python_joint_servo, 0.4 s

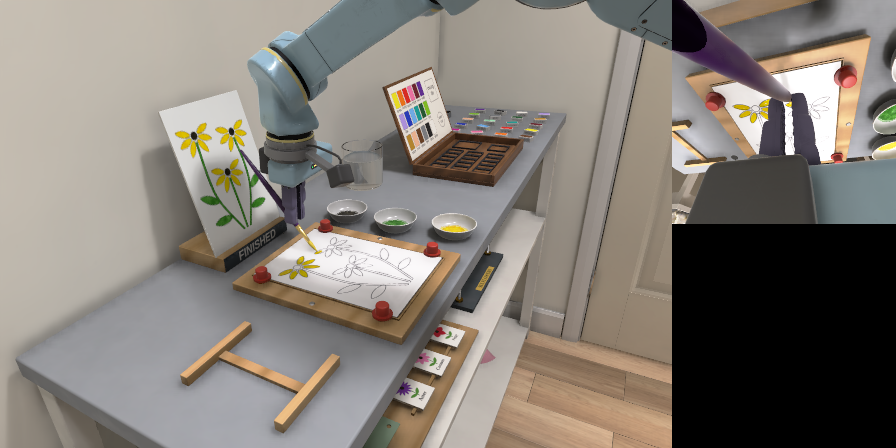R joints -34 60 -39 71 20 67 -27, 690 163 70, 7 -1 -100, 1 -100 1, 7. Torso joints 503. Camera 304 664 355, 48 -76 -44, -86 -51 -5
arm.servo_j([-0.596, 1.048, -0.676, 1.247, 0.347, 1.167, -0.473])
arm.gripper.move(0.007)
torso.move(0.503)

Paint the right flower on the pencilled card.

arm.servo_j([-0.596, 1.029, -0.671, 1.292, 0.355, 1.137, -0.485])
arm.gripper.move(0.000)
